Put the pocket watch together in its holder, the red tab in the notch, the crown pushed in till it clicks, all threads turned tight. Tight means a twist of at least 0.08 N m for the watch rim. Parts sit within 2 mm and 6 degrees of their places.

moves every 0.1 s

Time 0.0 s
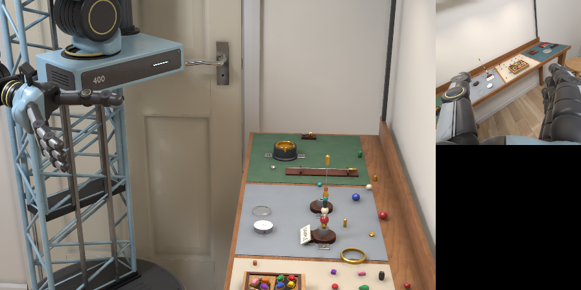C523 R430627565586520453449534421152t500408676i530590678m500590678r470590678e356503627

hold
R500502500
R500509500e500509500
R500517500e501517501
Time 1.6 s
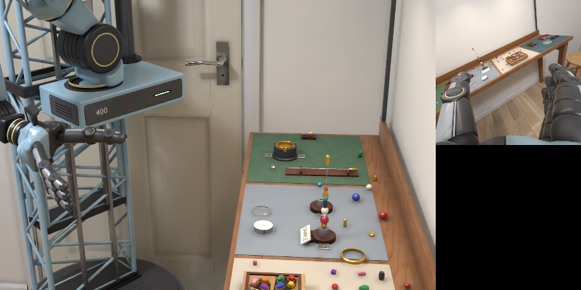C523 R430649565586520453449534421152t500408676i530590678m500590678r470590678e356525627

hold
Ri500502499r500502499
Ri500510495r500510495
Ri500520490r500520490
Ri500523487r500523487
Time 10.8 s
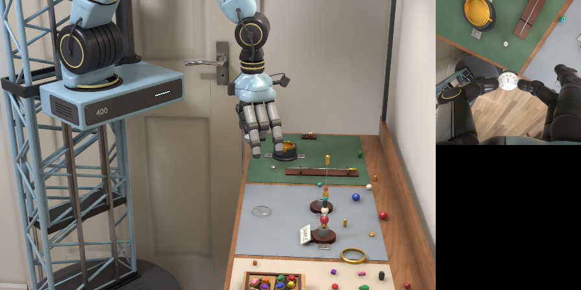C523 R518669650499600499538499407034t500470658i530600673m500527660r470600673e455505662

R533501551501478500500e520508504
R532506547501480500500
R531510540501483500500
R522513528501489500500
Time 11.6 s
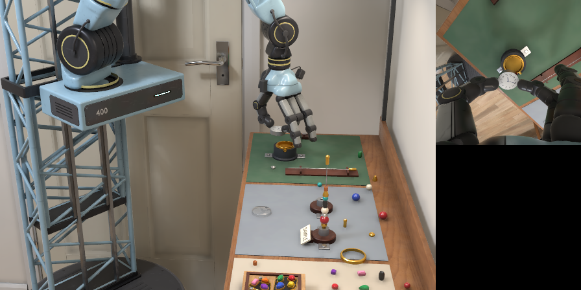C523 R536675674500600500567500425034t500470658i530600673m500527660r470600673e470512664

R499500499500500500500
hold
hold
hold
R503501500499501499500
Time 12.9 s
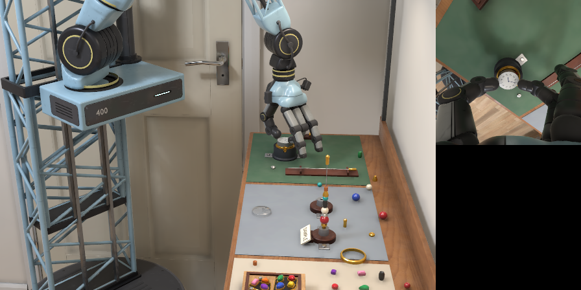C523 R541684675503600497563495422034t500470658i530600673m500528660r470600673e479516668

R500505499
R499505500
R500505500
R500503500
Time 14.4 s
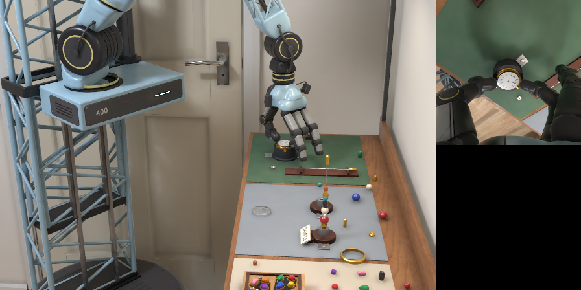C523 R541686675503600497563495422044t500465658i530603671m500533660r470603671e481517668

Rt500498500i500514491r500514491
R499496499i500511493r500511493
R499488497i500509494r500509494
R496482484500504500500i500506495r500506495
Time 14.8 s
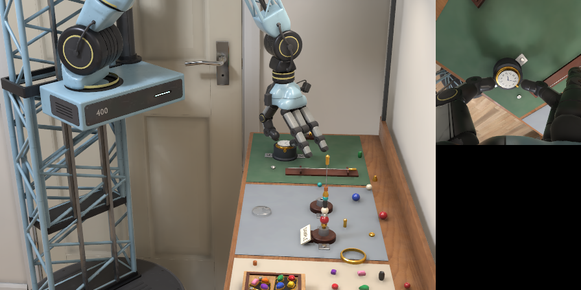C523 R541684674503600497563495422048t500463658i530621660m500534660r470621660e479516668

R491481464501510500500i500503497r500503497
R486485447502515500500i500503497r500503497
R484488438502518500500i500505496r500505496e477494472
R483491436501520501500e481497473
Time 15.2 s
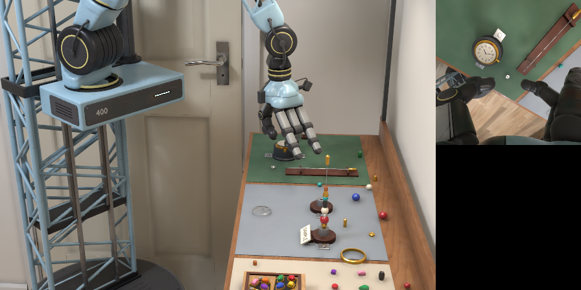C523 R535677655503600498546497411048t500463658i530622660m500534660r470622660e469512659

R484493435501520501500i500503497r500503497
R484495435501520501500
R483497435500520501500
R483500436500520501500
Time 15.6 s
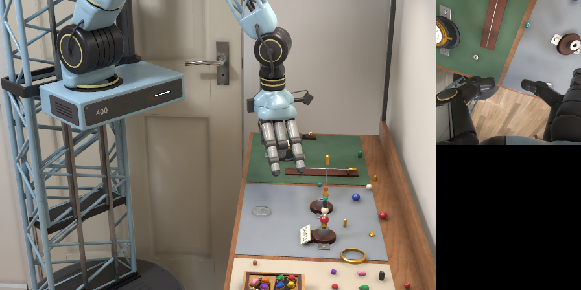C523 R528675628501600499518499402048t500463658i530625657m500534660r470625657e463513649

R484502436500520501500
R484507438500519501500
R485512442500517501500
R488516455500513501500e503515474
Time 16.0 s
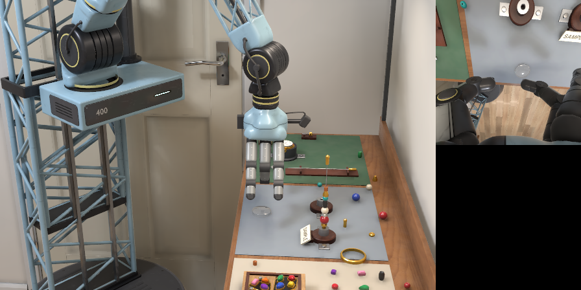C523 R521678602500600500490500400048t500463658i530625657m500534660r470625657e462517638

R493518471499507500500
R497515487
R499507497499500500500
hold
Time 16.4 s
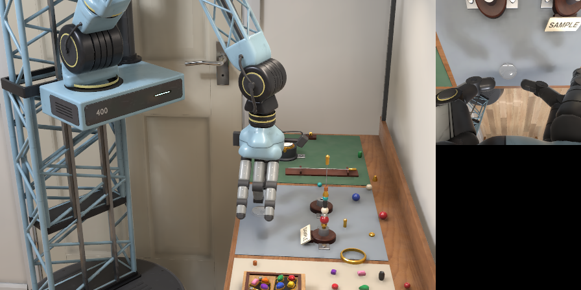C523 R519683594499600500484500401048t500463658i530625657m500534660r470625657e464521632

hold
hold
hold
hold
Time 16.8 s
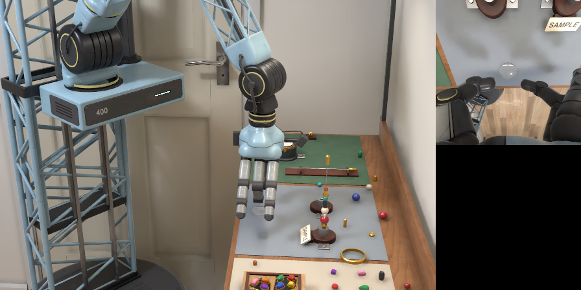C523 R519683594499600500484500401048t500463658i530625657m500534660r470625657e464521633

R501504500
R501509501
R501516501
R500520500
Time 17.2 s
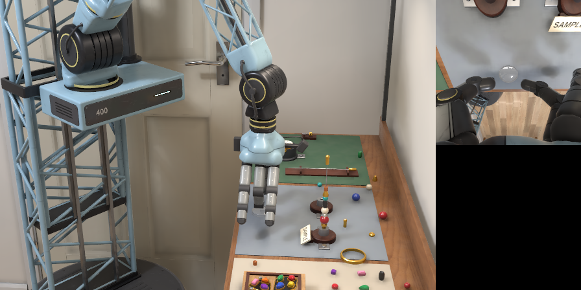C523 R520688595499600500484500401048t500463658i530625657m500534660r470625657e466523631

R500520500
R500516500
R499511500
R500507500
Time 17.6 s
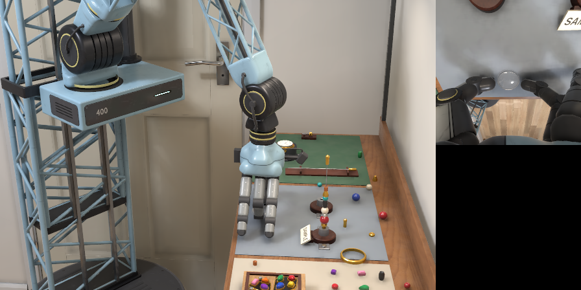C523 R520694594499600500484500401048t500463658i530625657m500534660r470625657e470527629

R500504500
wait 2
Rt500501500m500498500
Rt500505500m500495500
Rm500495500
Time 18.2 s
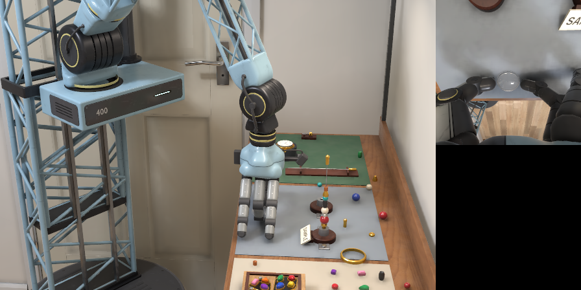C523 R520695594499600500484500401045t500464658i530625657m500532660r470625657e470528628

Rt500503500m500495500
Rt500504500m500495500
Rt500502499i500499501m500498499r500499501
Rt500503499i500494505m500497498r500494505
R500500500i500493506r500493506
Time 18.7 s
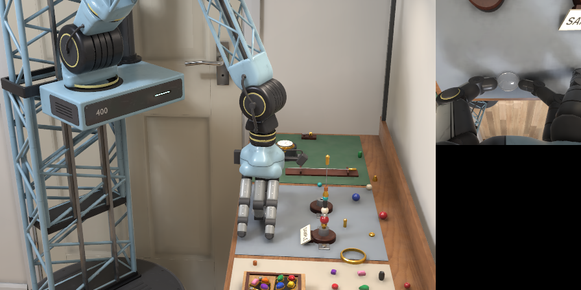C523 R520695594499600500484500401039t500467658i530623658m500529660r470623658e470528628

Rt500503499i500492506m500496499r500492506
Ri500492506r500492506
Ri500492506r500492506
Ri500492505r500492505
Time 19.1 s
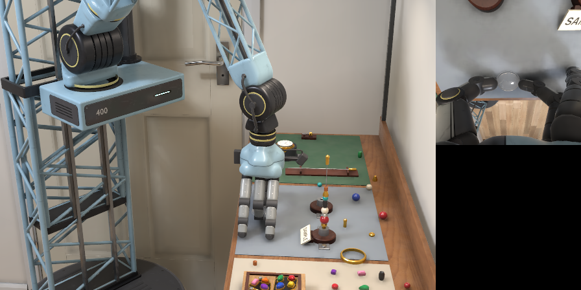C523 R520695594499600499484499401039t500467658i530616664m500529660r470616664e470527629

Ri500492505r500492505
R500500501i500492505r500492505
R500496502
R501491505501501500500
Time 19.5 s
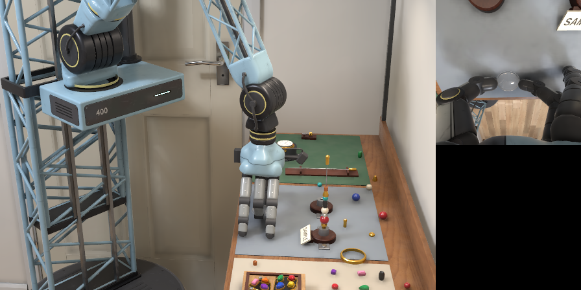C523 R520694594499600499484498401039t500467658i530610668m500529660r470610668e470527630

R503486517501504500500i500495503r500495503
R507482532501508500500
R510482546501512500500
R512483555500516500500
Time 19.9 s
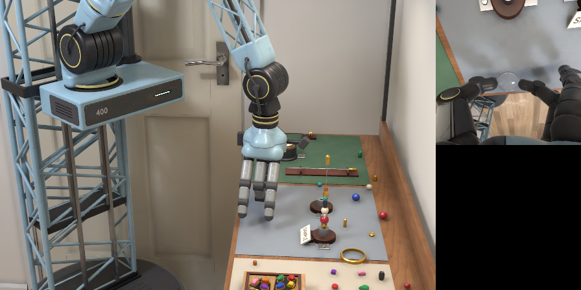C523 R522687607499600500474499404039t500467658i530606670m500529660r470606670e470521639

R512484559500517500500e504484541
R512485560500517500500
R512487559501517500500
R513488560501518500500
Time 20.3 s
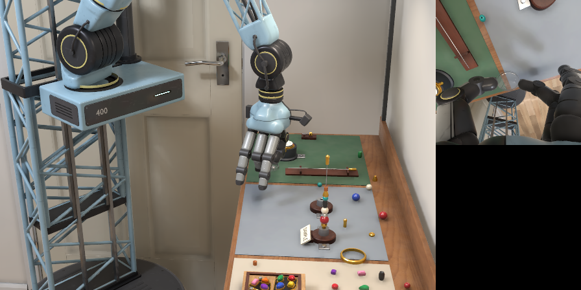C523 R528681631500600499450499413039t500467658i530606670m500529660r470605670e472514657

R513489559500518500500
R512490560500517500500
R513491560501517500500
R513492559501517500500
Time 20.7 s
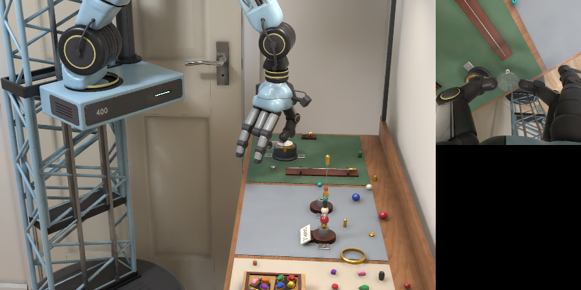C523 R533677657500600499429499430039t500467658i530606670m500529660r470605671e473511675

R511495556500516500500
R510497550500514500500
R507501537501509500500e504501517
R505504522501505500500e505503507
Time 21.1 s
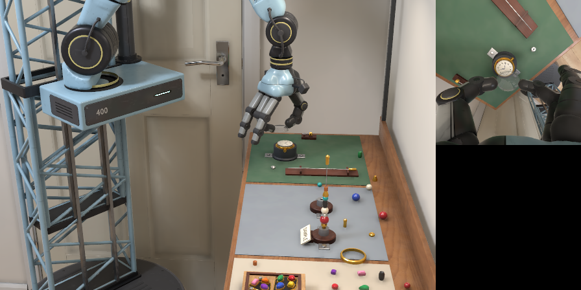C523 R537675677499600499416499445039t500467658i530606670m500529660r470605671e474511688

R502504509
hold
hold
hold
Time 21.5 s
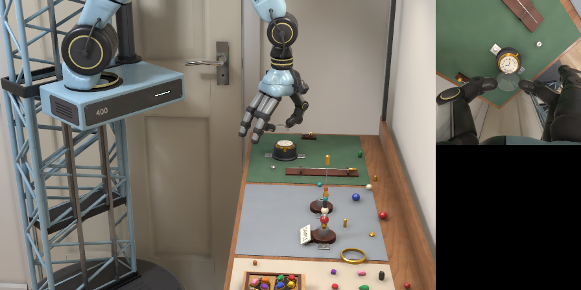C523 R538676680499600500415499447039t500467658i530606670m500529660r470605671e475511688

R500500500
hold
hold
R502501497
R504503493
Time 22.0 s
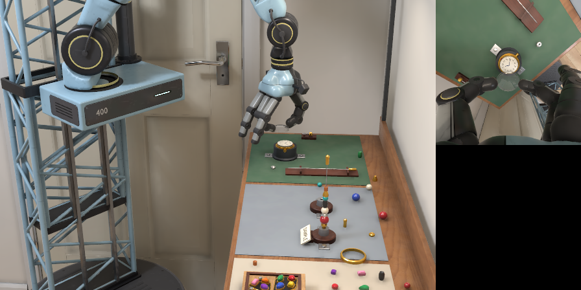C523 R538677679500600500415499447039t500467658i530606670m500529660r470605671e475512688

R506509490
R507513489
R505515492
R502514496
